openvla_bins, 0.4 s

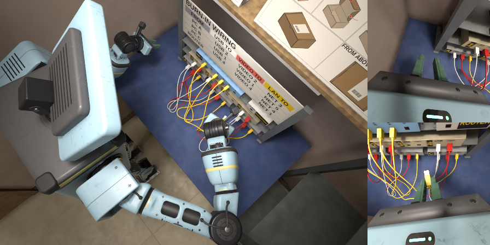R 169 -3 979, 28 -15 95, 82 56 -15, 13. L -143 -398 1138, 54 -25 80, 65 73 -21, 24. Base. Camera 1166, 0 -28 -96

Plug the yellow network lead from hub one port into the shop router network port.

188 112 143 127 142 171 0 128 128 128 128 128 128 55 128 128 128
